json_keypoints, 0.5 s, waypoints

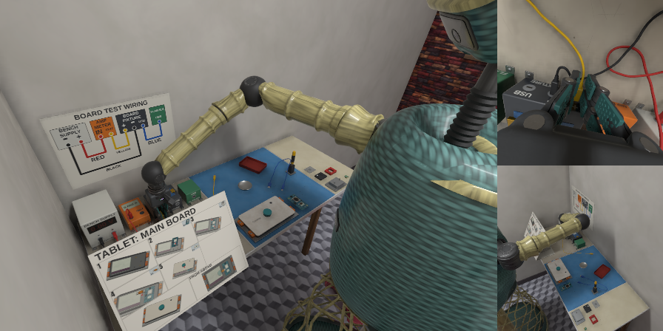R 827 -153 44, 7 -5 -100, 59 81 0, 12. Base. Camera 327 486 853, 18 -79 -59, -97 -25 4
{"arm": {"points": [819.3, -147.0, 163.1, 817.9, -166.0, 43.5, 836.8, -139.9, 43.5]}, "base": [0.0, 0.0, 0.000]}

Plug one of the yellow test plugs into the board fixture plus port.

{"arm": {"points": [817.5, -145.7, 168.6, 811.0, -172.2, 49.1, 839.8, -132.5, 48.9]}, "base": [-0.1, 0.0, 0.000]}
